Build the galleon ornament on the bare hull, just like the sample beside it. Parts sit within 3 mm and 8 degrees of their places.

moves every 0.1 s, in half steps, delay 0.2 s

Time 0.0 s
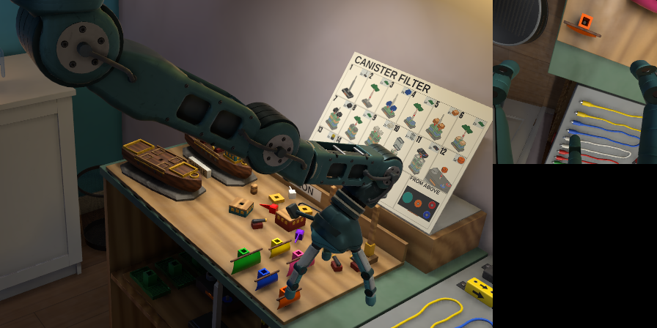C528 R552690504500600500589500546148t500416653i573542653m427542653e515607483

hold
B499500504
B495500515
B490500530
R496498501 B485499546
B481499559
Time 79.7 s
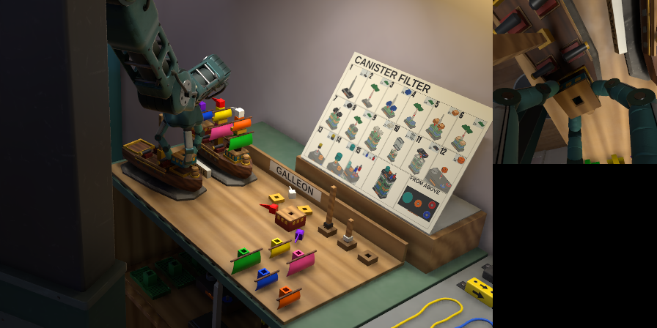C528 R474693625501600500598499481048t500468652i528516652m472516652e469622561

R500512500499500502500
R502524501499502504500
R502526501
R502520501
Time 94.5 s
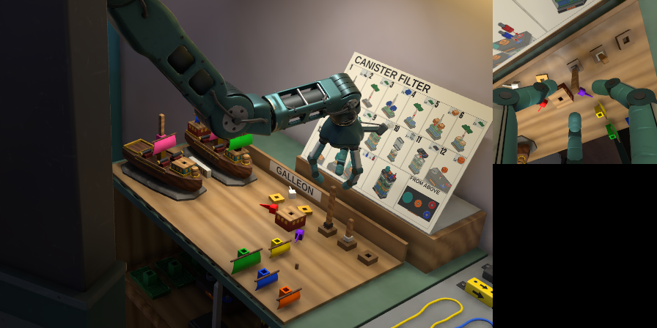C528 R563680586500600501463501407052t500465652i529517652m471517653e499621537

R499514502t500508500i493496500m507496500
R499528502t500512500i490494500m511494500
R499538502t500512500i490494500
R499544502t500502499i496498498m504498498
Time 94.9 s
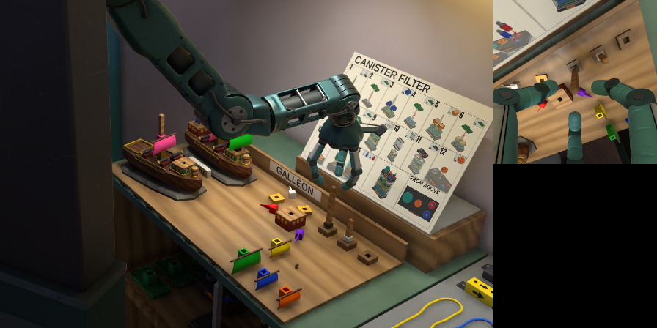C528 R563681586500600501463501407047t500467652i528516653m473516653e499621537

R500540500t500506498i492495497m509495497
R500532500t500501500i499500500m501500500
R500518500t500504499i496498499m504498499
Rt500505499i494497498m505497498
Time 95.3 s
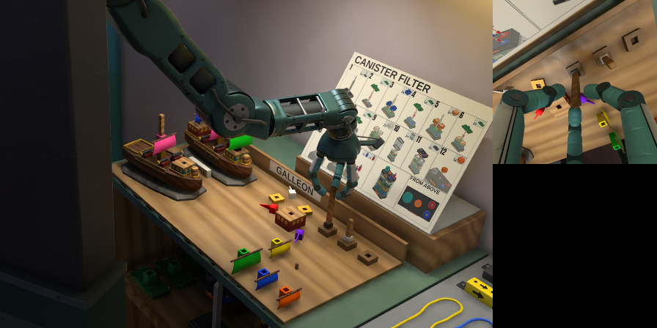C528 R563689586500600500463500407027t500477652i519511651m482511651e499620538

Rt500498501i501501501m499501501
R500500500t500501500i499499500m502499500
Rt500498501i504502502m496502502
Rt500500501
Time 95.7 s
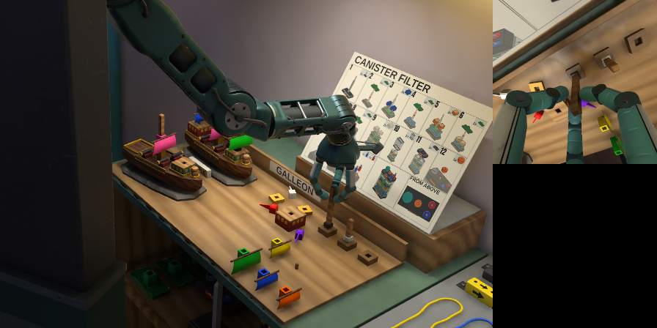C528 R563691586500600501463501407017t500482651i514508650m486508650e500620538

Rt500500501i500500501m500500501
Rt500504501i497498501m503498501
Rt500505500
Rt500505500i496498500m504498500
Rt500505500i495497500m505497500
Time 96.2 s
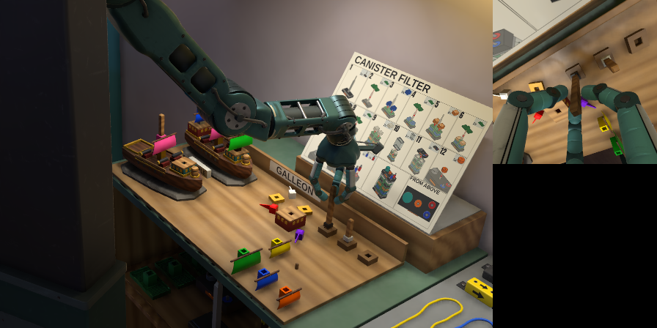C528 R563692586500600501463501407019t500482653i515509652m485509653e500620538

Rt500505500m505497500
Rt500505500i496497500m505497500
Rt500502499i497498498m503498498
Rt500505497i493496495m507496495
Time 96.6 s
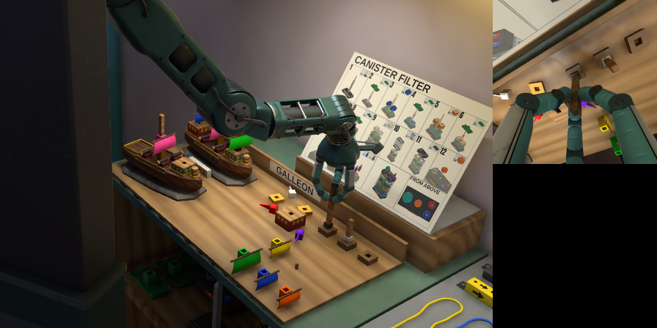C528 R563691586500600501463501407010t500487653i512507653m489506654e500620538

Rt500508495i489494493m511494493
R500496500t500509495i489494493m511493493
R500478500
R493456502500498500500i490494494
R468438514500482500500
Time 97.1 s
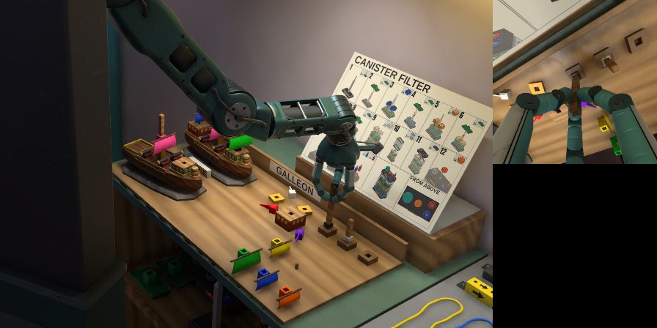C528 R563691586500600501463501407008t500488652i511506652m490506652e500620538

R437436529500464500500
R412446541497450501500
R397462547497442501500
R389474550499436502500
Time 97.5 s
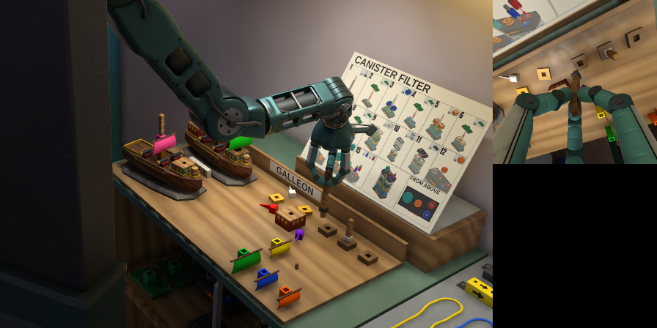C528 R555679590501600501479501402008t500488652i510506652m490506652e493624538

R389478550499436502500
R387480550499436502500
R389480550501436503500
R389480550501436503500
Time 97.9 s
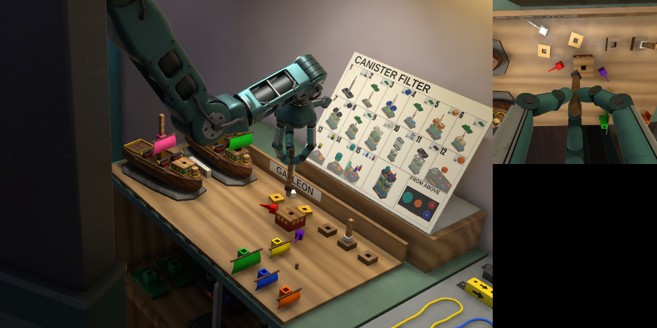C528 R536674598501600500517500401008t500488652i510506652m490506652e487626540

R389478550499436502500
R389478550499436502500
R389478550499436502500
R389480550499436502500
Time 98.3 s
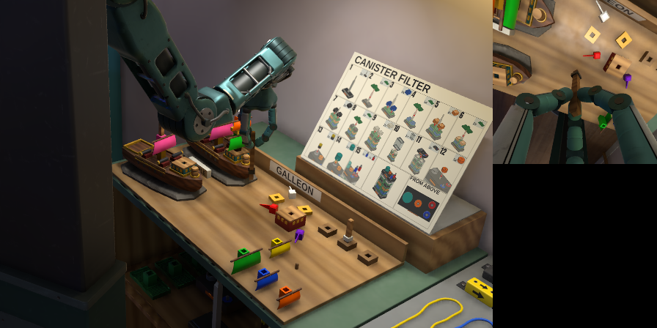C528 R513670608500600500558500419008t500488652i510506652m490506652e481627545

R389480550500436500500
R392484549501438503500
R402490544501444503500
R430510531499460502500
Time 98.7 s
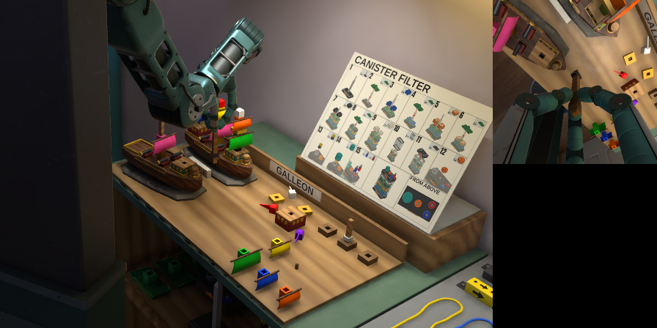C528 R490666619501600500588499453008t500488652i510506652m490506652e475625554

R460524518500478500500
R487522506
hold
hold
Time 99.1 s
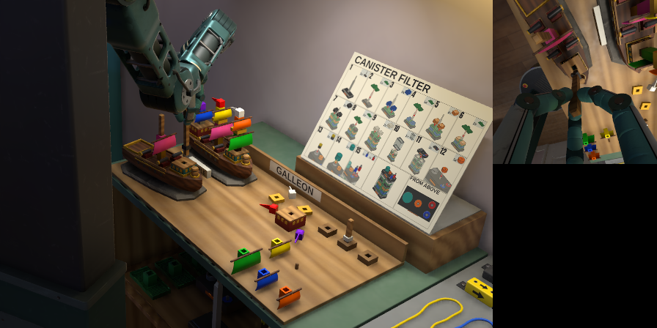C528 R475667626500600500598500481008t500488652i510506652m490506652e470621561

R500500500
R498502499499498502500
R500512500499498504500
R502522501496498505500
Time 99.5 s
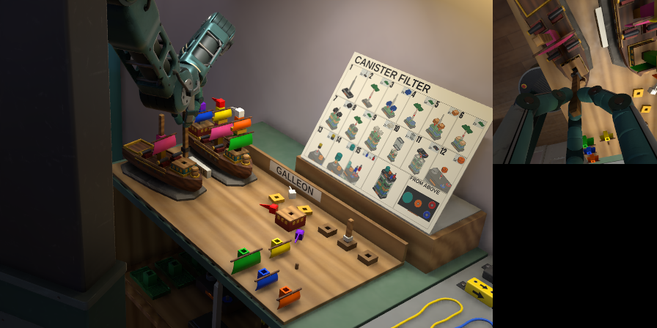C528 R475668626500600500598500481008t500488652i510506652m490506652e470621561

R502526501
R500522500
R500522500
R499526497
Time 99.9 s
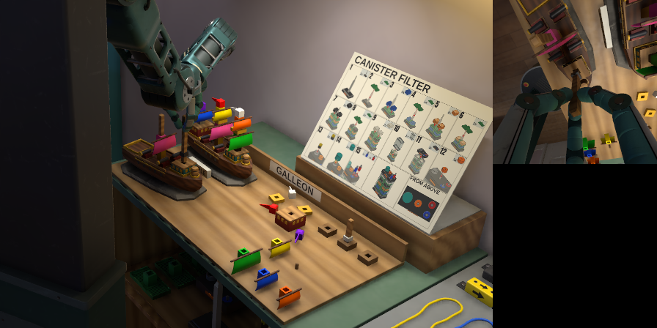C528 R475672626497600498598502483008t500488652i510506652m490506652e471621562

R500518500
hold
Ri491495496
hold
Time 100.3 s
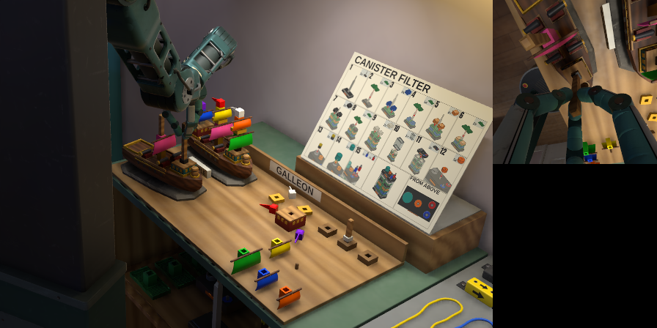C528 R474676626498600498598502483007t500488652i510506652m490506652e470621562

Rt500506497i493496497m508495496
Rt500502499i497498499m503498499
R498500499t500499500i500500499m499500500
Rt500499500i501501500m499501500
R500500500t500498499i502501499m498501499
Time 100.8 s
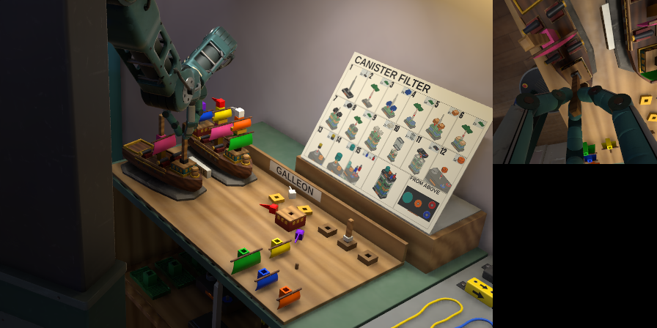C528 R475676626498600498598502483008t500487652i511506652m490506653e471621562

Rt500498500i502501500
R500496500t500494500i505503500m494503500
R500478500t500489500i510506500m490506500
R501456496502500501500t500485500i514508500m486508500
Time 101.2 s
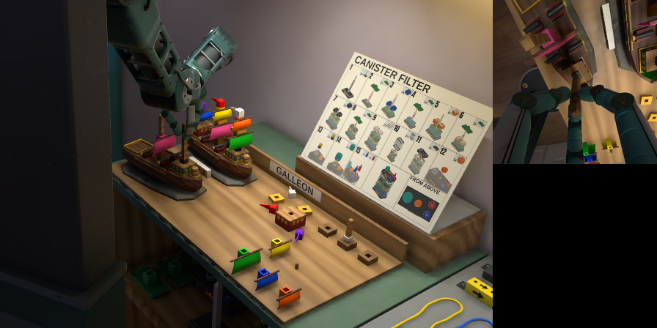C528 R475676626498600498598502483013t500485652i513507652m487507652e470621562

R510442482507504498500t500484500i515508500m485508500
R521446459510510497500
R533480429515518494500
R545518406519524494500
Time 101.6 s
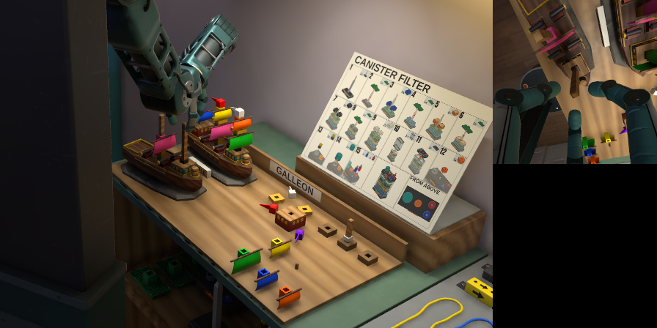C528 R476667624498600501598502481046t500468652i527516652m473515652e471622560

R550542392519526494500
R553544391517526495500
R552546393510528495500
R551546397506528496500
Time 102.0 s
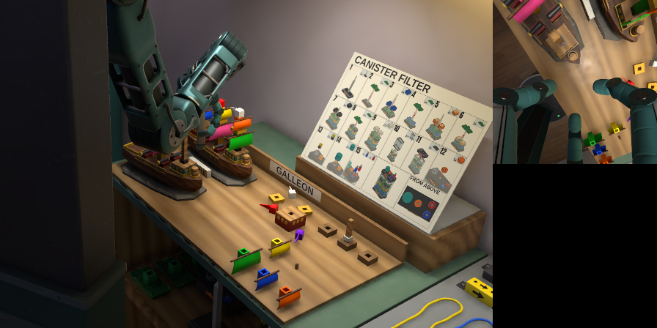C528 R485670605503599514594502466055t500464652i531518652m469518652e468633540

R551546397501528496500
R553544398499526497500
R553544398494528498500
R553544398491528501500
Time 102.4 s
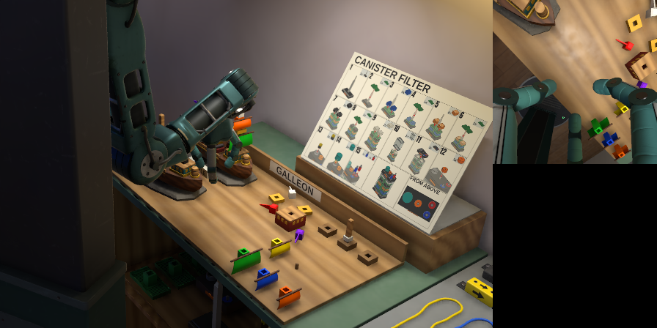C528 R497681581509598517584502446055t500464652i531518652m469518652e459639519

R553544398487528506500
R553544398484526509500
R553544402483526513500
R550544411484524516500
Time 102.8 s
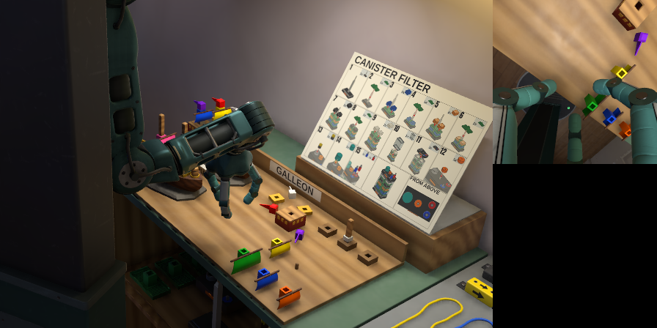C528 R506688562508599510574501432055t500464652i531518652m469518652e456639515

R534546440490516511500
R517544468494508506500
R505530491
hold
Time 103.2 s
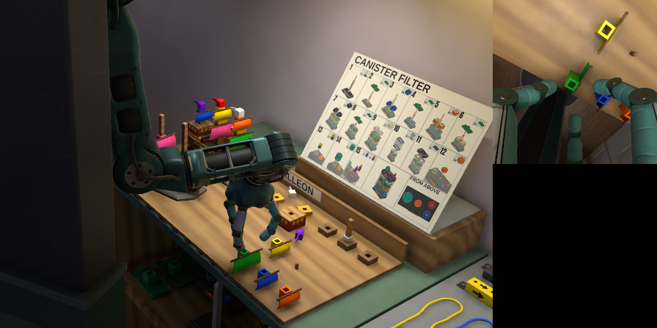C528 R515699546500600501563501422055t500464652i531518652m469518652e462639515

hold
hold
R501520498500502500500
R503540499501506498500
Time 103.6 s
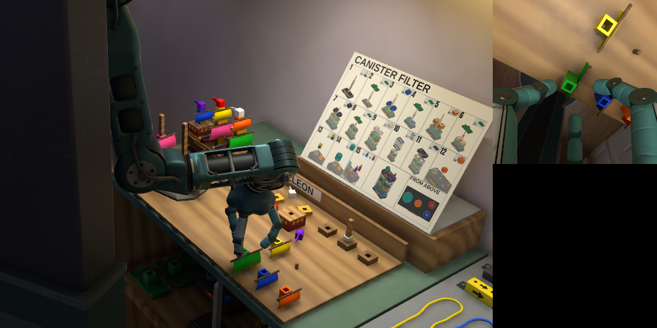C528 R515700546500600500563500422055t500464652i531518652m469518652e463639515

R503550499
R500544500
R500526500
R500510500
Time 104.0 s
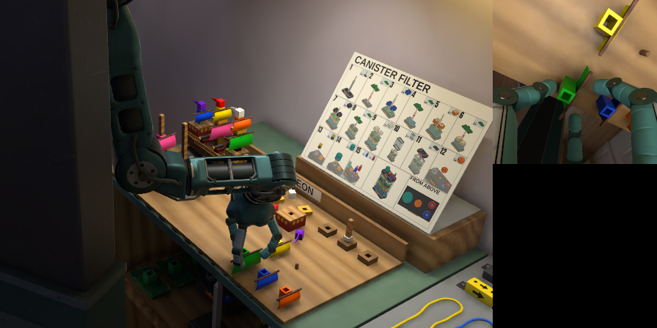C528 R515708546500600500561500421055t500464652i531518652m469518652e463639515

hold
hold
Rt500502500i498499500m502499500
Rt500505500i496498500m504498500
hold
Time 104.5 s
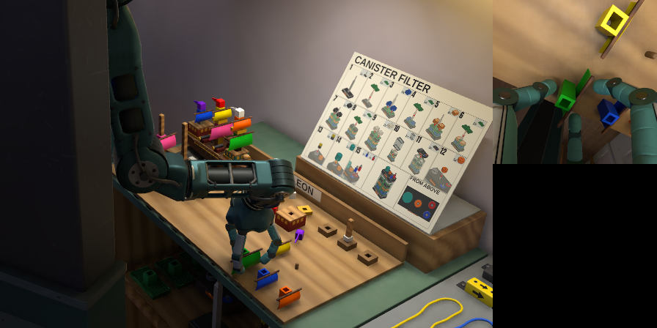C528 R515710546501600500561500421055t500464652i531518652m469518652e463638515

Rt500505500i496498500m504498500
Rt500505500i496498500m504498500
Rm504498500
Rt500504500i497498500m504498500
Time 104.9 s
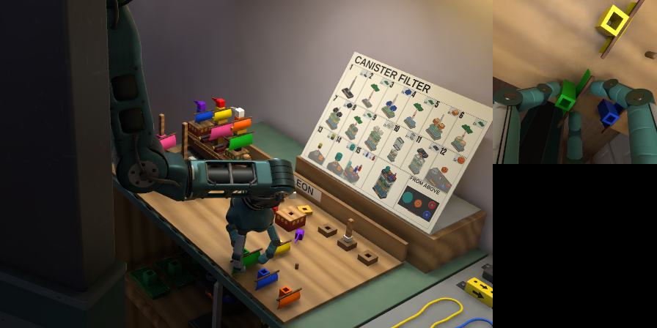C528 R515710546501600500561500421043t500471652i526515652m474515652e463638515

Rt500505500i497498500m504498500
Rt500499500i497498500m504498500
Rt500499500i497498500m504498500
Ri496498500m499500500
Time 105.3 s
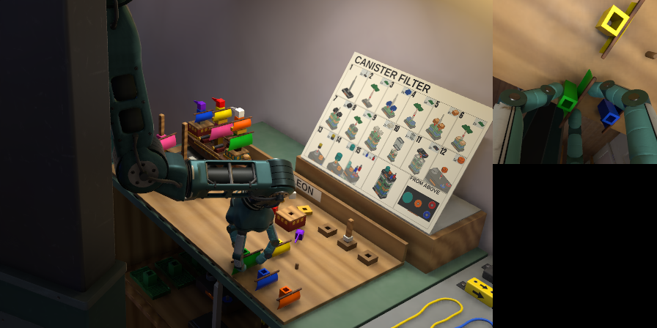C528 R515710546501600500561500421036t500474653i523513652m477513652e463638515

hold
Ri496498500
Rt500504499i498499499m504497499
Rt500507498i494497497m509495497
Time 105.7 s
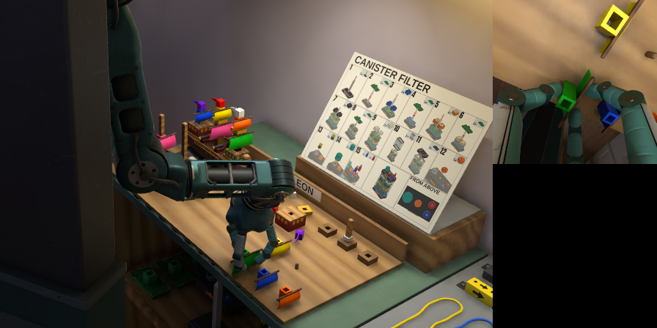C528 R515710546501600500561500421035t500472653i520511652m477513652e463638515

Rt500511496i491495495m513492495
R500496500m510494496
R500478500t500511496i492495496
R496456505t500510496i493495497m506496497
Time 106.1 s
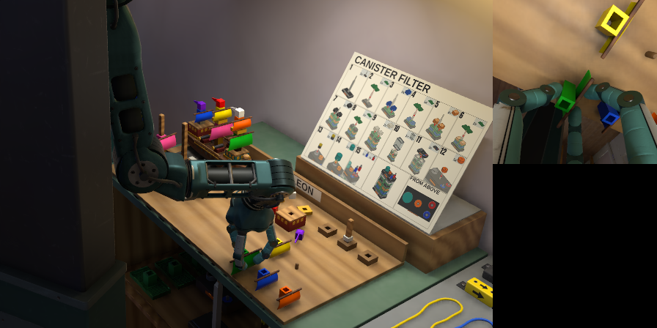C528 R515710546501600500561500421029t500473653i518510651m482510651e463638515

R485440531500498500500i494495497
R471434560499496502500i494495497
R460434584499494502500i495495498m505496498
R455438592500492500500i495494498m505496498
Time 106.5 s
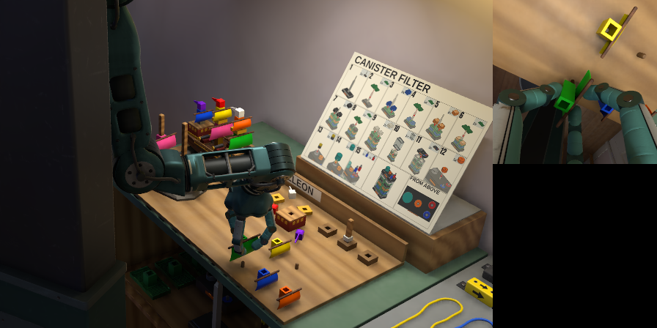C528 R512699552500600500562500421028t500473653i517510651m483510651e461639515

R454440596500492500500i495494498m505495498
R455440594500494500500i495494497m505495497
R455440594502494501500t500511496i495493497m505495497
R454440596502492501500i496493497m505495497
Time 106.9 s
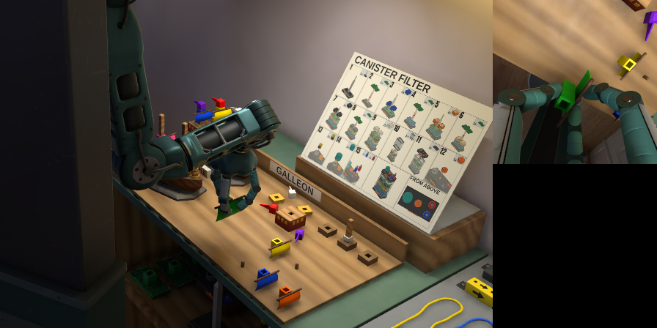C528 R504688568501600499565499424028t500473653i517510651m483510651e461639518

R454440596502492501500i496493497m504495498
R454440596501492503500i496492497m504495498
R454440596501494503500i496492497m504495498
R455440594500494500500i496492497m504494498
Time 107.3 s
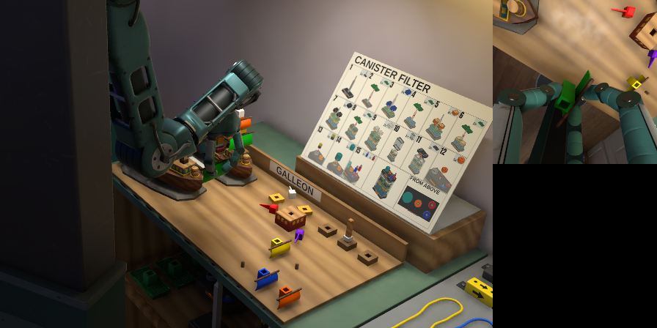C528 R495676588501600500569499428028t500473653i517510651m483510651e465637526

R455442594500492500500i496492497m504494498
R455442594502492501500i497492497m503494498
R455446592502492501500i497492497m503494498
R459454587502494501500i497492497m503494498
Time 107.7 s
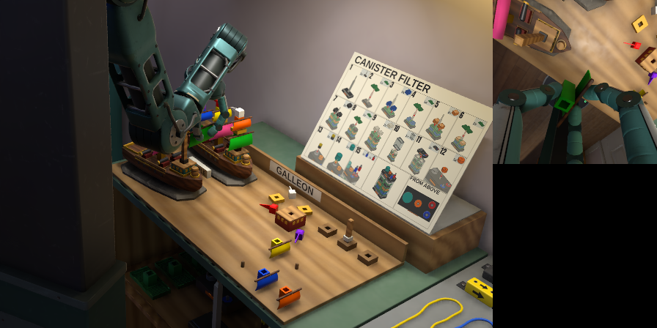C528 R485664607501600499573499432028t500473653i517510651m483510651e468633540

R469484563502496501500i497492497m503494498
R483512536i497492497m503494498
R493520514i497492497m502494498
Ri497492497m502494498
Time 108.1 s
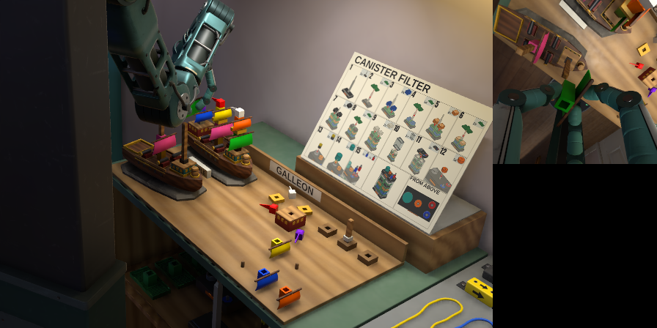C528 R477658623500600500575499434028t500473653i517510651m483510652e469626555

Ri497492498m502494498
Ri497492498m502493498
R501502498499498502500i497492498m502493498
R502512501498496506500i497492497m502493498
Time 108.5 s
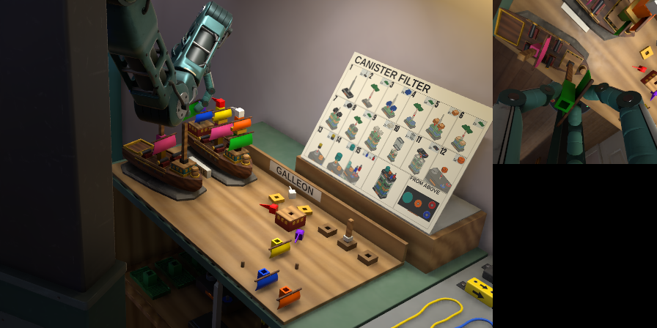C528 R477659624500600500575500434028t500473653i517510651m483510651e468626555

R504524501497496509500i497492497m502493498
R502526501i496492497m501493498
R501526498i497492497m501493498
R501534498i497493498m501493498
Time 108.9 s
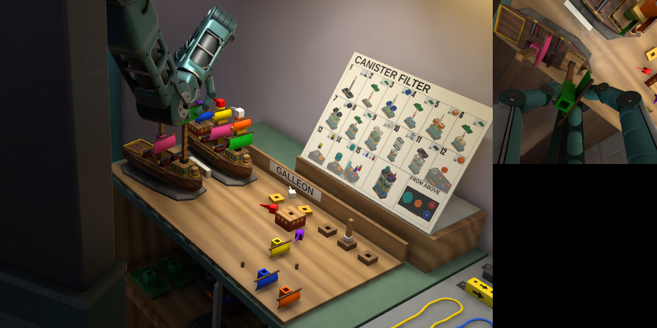C528 R477662624496600499577502436028t500473653i517510651m483510651e469625555

R500546500i497493498m501493499
R500556500i497493498m501493499
R500562500i496492497m501493498
R500564500i496492497m501493498
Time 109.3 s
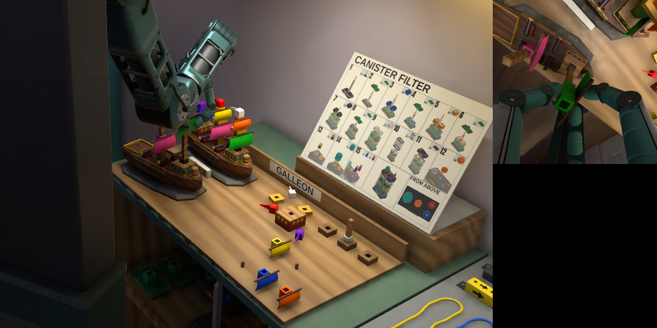C528 R477670624496600498577502436028t500473653i517510651m482510651e469626554

R500562500i496492497m501493498
R500558500i496492497m501493498
R500548500i496493498m501493499
R500528500i496493498m501493499
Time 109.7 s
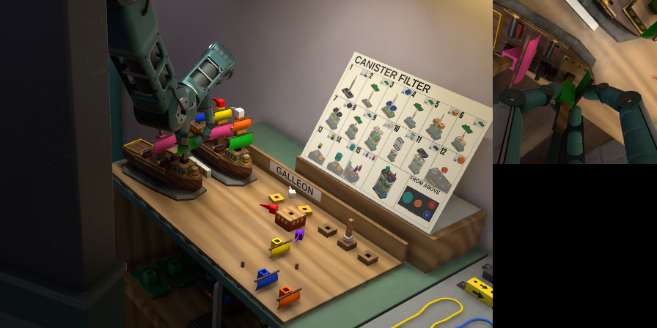C528 R478683624496600498577502436028t500473653i517510651m482510651e469627553

Ri496493498m501493499
Ri497493497m501493498
Ri496493497m501493498
Rt500509497i497495498m501495499
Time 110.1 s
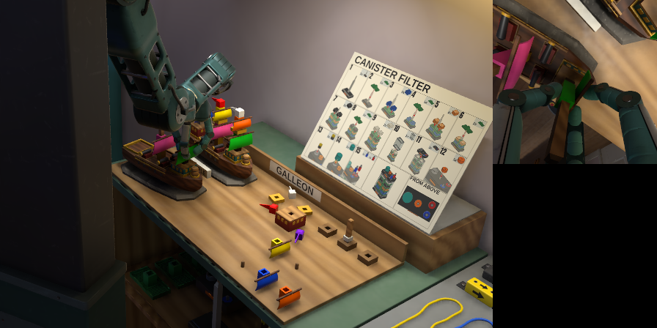C528 R478688624496600499577502436028t500473652i517510651m482510651e469627553

Rt500503499i499498500m500498500
R499500497t500499500i501500500m499500500
Rt500499500i501501500m499501500
Rt500499500i502501500m498501500
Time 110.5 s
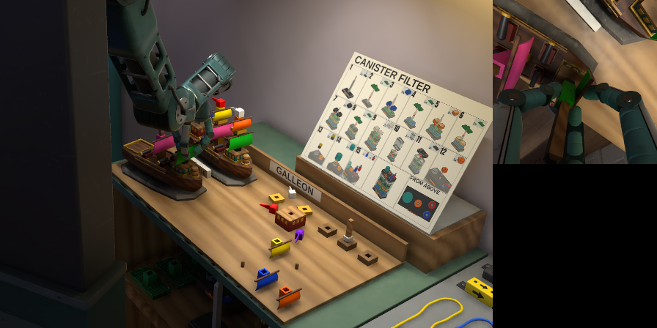C528 R477688624496600499577502436030t500471653i517510651m482510651e469627552

Rt500498499i503501500m497502500
Rt500495500i507504501m492504501
Rt500488500i513508501m487507501
R500496500t500485500i517510501m484509501
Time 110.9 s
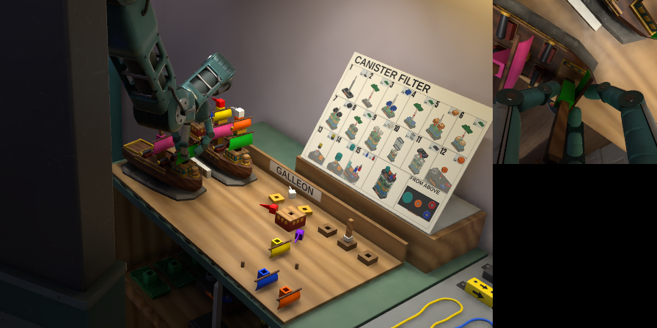C528 R477688624496600499577502436036t500469652i520512651m479512651e468628552

R502474501t500486500i516509501m485509501
R501448503t500494500m490506500
R501414503
R503392499
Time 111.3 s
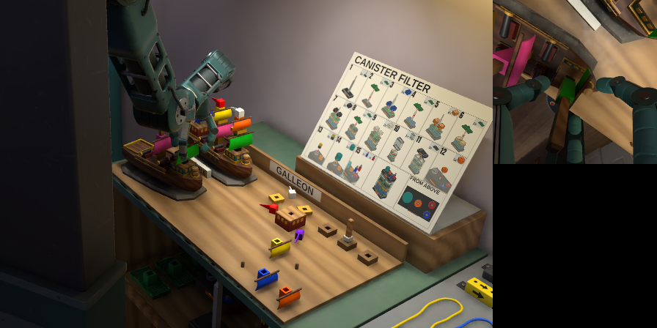C528 R477685624496600499577502436070t500454653i536521653m464521653e468628552

R518390489
R541412478498504499500
R574460462498508499500
R602500449498508499500
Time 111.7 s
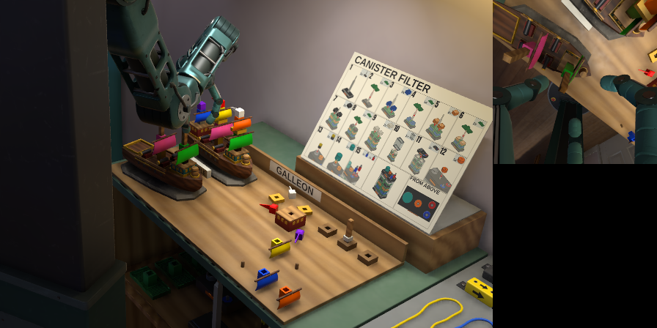C528 R480664623496600499577502436075t500454653i540523653m460523652e470626554

R616524441498508499500
R618526441501508498500
R616528441501510496500
R616528441501510496500
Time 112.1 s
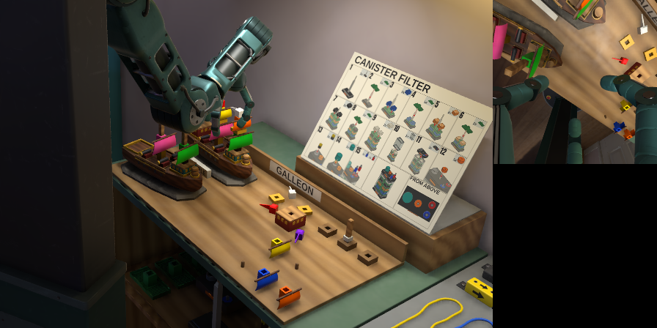C528 R500664612497600499573502431075t500454653i540523653m460523652e477626550

R613526442499510497500
R615526443499510497500
R613526444501508496500
R605528448501508496500
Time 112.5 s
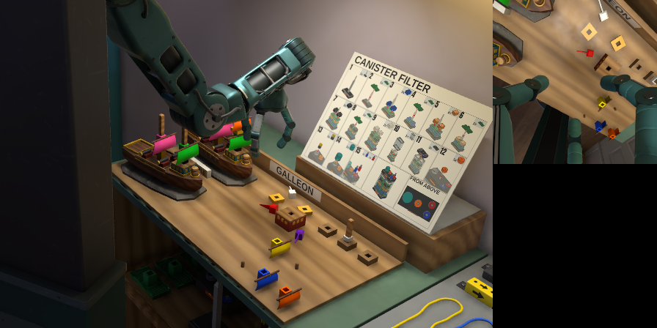C528 R524669600498600500568501426075t500454653i540523653m460523652e487624545

R572536464
R536540481499504497500
R511530493
hold
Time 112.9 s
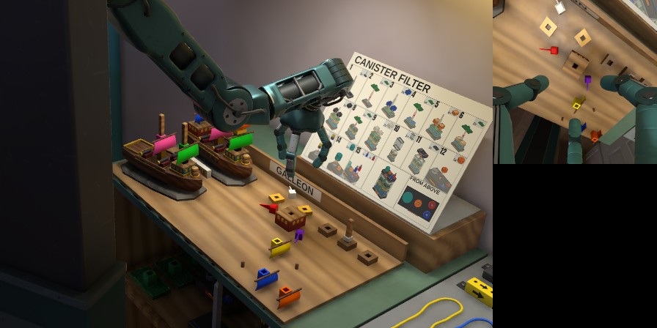C528 R542676591499600500564501423075t500454653i540523653m460523652e498619542

hold
hold
R500502500
R500510500e500510500
